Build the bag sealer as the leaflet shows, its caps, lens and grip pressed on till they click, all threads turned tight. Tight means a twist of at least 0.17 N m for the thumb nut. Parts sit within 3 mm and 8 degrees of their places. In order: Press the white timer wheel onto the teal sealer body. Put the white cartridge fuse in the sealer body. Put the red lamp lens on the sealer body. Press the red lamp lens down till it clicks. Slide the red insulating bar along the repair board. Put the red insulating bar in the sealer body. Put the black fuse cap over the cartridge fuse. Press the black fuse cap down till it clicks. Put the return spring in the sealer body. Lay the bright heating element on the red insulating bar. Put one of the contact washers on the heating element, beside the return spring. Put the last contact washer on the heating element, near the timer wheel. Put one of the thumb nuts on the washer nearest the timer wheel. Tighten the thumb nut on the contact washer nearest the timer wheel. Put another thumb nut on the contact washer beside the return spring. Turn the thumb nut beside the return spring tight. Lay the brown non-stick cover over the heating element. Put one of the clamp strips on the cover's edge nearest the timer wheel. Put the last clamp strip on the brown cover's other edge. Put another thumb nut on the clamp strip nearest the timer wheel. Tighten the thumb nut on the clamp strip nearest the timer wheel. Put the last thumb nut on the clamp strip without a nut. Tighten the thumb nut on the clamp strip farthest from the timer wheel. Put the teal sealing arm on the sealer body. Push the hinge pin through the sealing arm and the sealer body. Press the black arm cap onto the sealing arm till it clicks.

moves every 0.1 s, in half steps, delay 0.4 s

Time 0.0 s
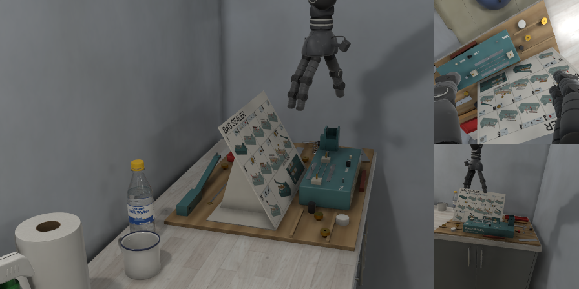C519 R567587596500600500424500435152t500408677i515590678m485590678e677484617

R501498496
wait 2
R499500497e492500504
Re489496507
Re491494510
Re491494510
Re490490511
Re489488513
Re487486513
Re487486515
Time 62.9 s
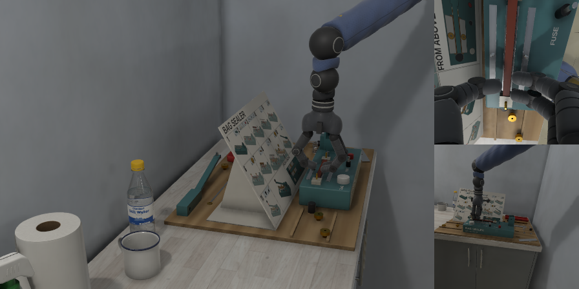C519 R570640601498600501595502468014t500481659i515517660m485517660e656512653

R488566467e457544484
R500560487e482544496
R504542495e497532503
R503520499
hold
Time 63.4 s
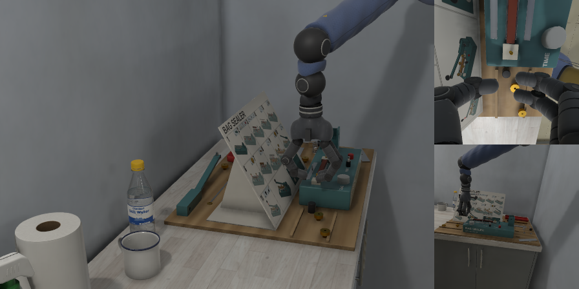C519 R561641578505600499594495466024t500476659i515522660m485522660e633513643

R497496495
R499496496
R501500498
R501516498
R501530498
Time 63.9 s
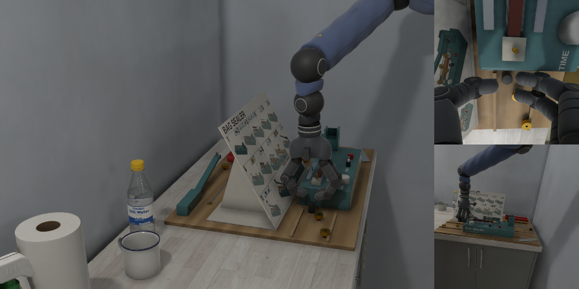C519 R561652577505600498594495466024t500476659i515522660m485522660e630519643

R501534496
R501528496
R499514497
R501504498
hold
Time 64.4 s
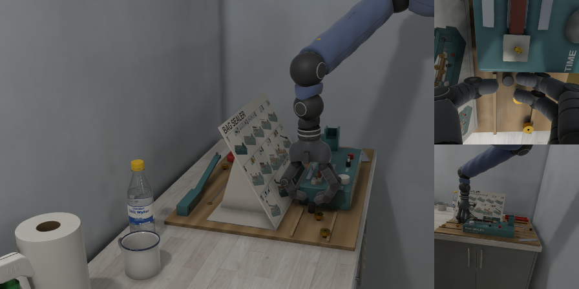C519 R561654577505600498594495466024t500476659i515522660m485522660e629522642

Rt500506500i500496500m500496500
Rt500507500i500495500m500495500
Ri500495500m500495500
Rt500504500i500495500m500495500
Ri500495500m500495500
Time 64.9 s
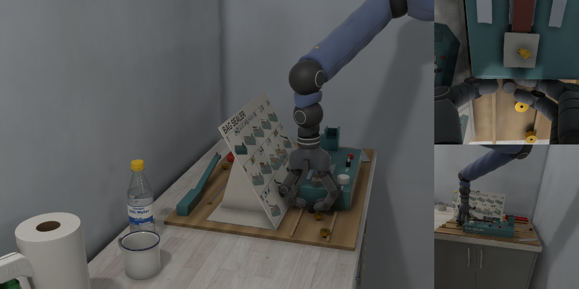C519 R561659577505600498594495466024t500476659i515522660m485522660e629525642

Rt500498499i500499499m500500499
Rt500500498i500499499m500499499
Rt500503497i500498498m500498498
Rt500503498i500498499m500498499
Rt500503499
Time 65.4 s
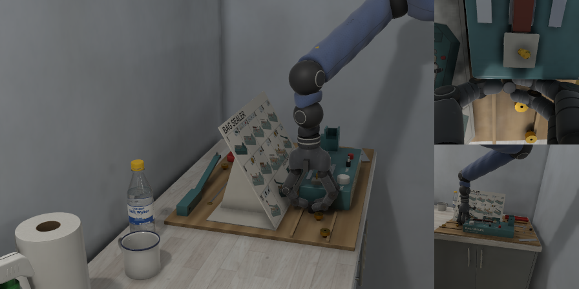C519 R561659577505600498594495466011t500483659i515517660m485517660e629525642

Rm500498500
hold
Ri500497499
R501492496
R501474496m500498499
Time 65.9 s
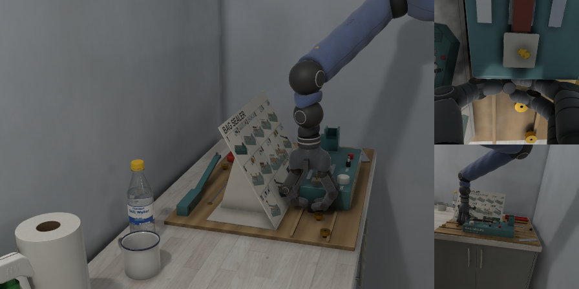C519 R561659577505600498594495466010t500483657i515516660m485516659e629525642

R499452497
R499422497e512452502
R503400499e522436505
R516398516e542438514
R532410536t500503499i500497499m500497499e560450522
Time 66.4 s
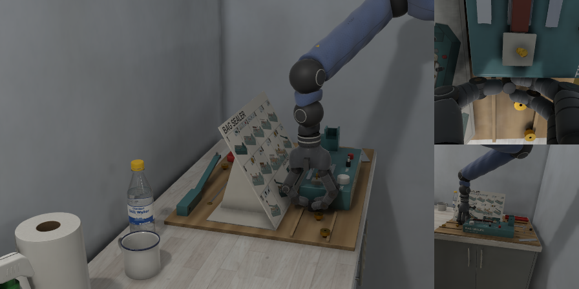C519 R561657577505600498594495466009t500483657i515515660m485515660e629524642

R550440561i500496499e582466533
R564472580t500504499e598488541
R570494588m500496499e603502540
R570502586e602506536
R569506586i500496498m500496498e599510531
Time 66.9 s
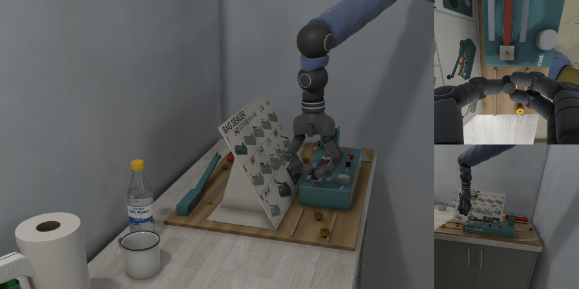C519 R563636580504600499594495466009t500483657i515515660m485515660e639508645

R567508583501500498500e597512526
R562508575
R553508564
R539506547
R525504532
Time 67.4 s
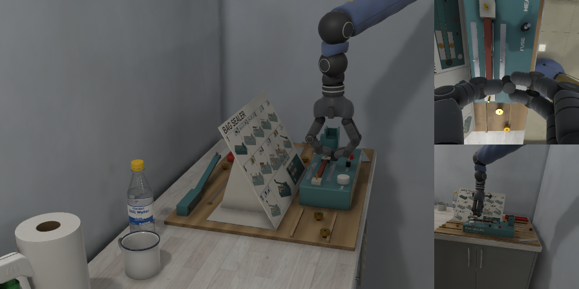C519 R582632605504600498594495466008t500484658i515515660m485514660e666507655

R510500514
hold
R499496496
hold
hold
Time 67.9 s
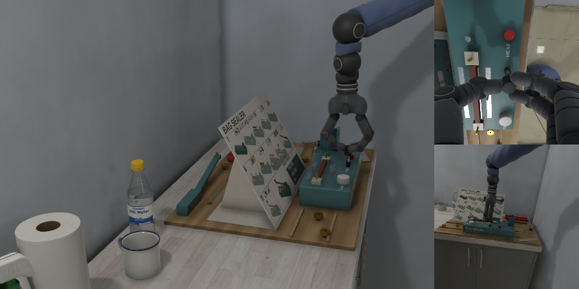C519 R595634621505600498594495466008t500484658i515515660m485514660e684510659

R501498496501500496500
R501500496503500492500
R499504496503500492500
R501506496502500494500
R501508496
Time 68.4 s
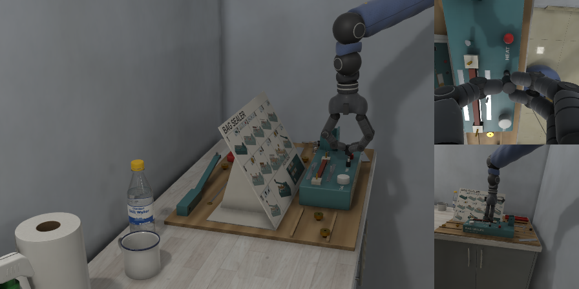C519 R595634622505600498594494466008t500484658i515515660m485514660e685510659

R501508496
R501508496
R501508498e497504501
R501508498e497504501
R499508497e499506502
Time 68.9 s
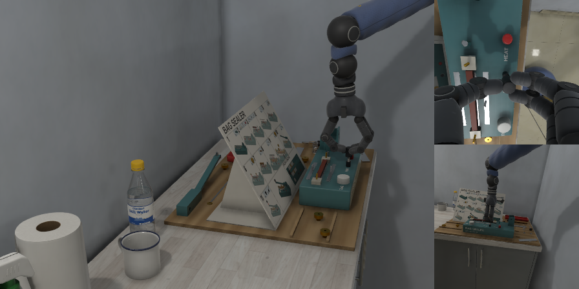C519 R595636621510599500594490466008t500484658i515515660m485514660e679510659

R501508496e500508500
R501506496
R501506496
R501508498
hold
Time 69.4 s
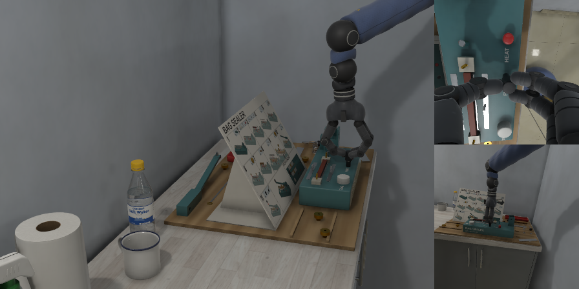C519 R595639622510599500594490466008t500484658i515515660m485514660e678511659

hold
R499496496
hold
hold
hold
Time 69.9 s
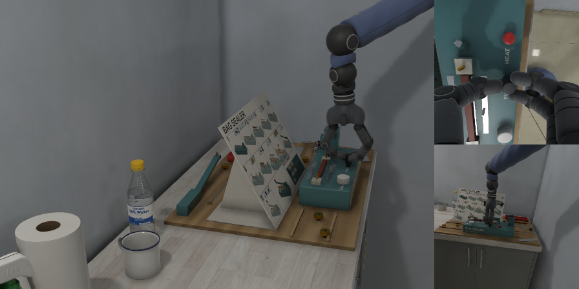C519 R595642622510599500594490466008t500484658i515515660m485514660e678512659

Rt500502499i500498499m500498499
Rt500501500i500499500m500499500
Rt500498500i500502500m500502500
Rt500497500i500503500m500503500
Rt500496500i500504500m500504500
Rt500495500i500505500m500506500
